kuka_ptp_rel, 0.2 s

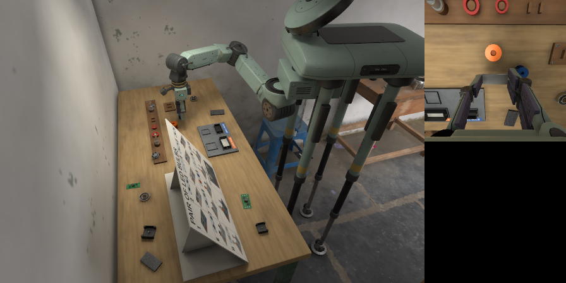R joints 67 108 -73 111 -68 99 34, 654 -59 958, 2 -1 -100, 25 -97 1, 50. Torso joints 598. Base. Camera 506 960 1657, 1 -76 -65, -100 1 -3

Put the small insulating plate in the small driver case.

PTP_REL {A1 4.08, A2 -0.12, A3 4.72, A4 9.13, A5 3.60, A6 0.03, A7 6.08}
GRIP(45.3)
SET_torso({t1 0.8})
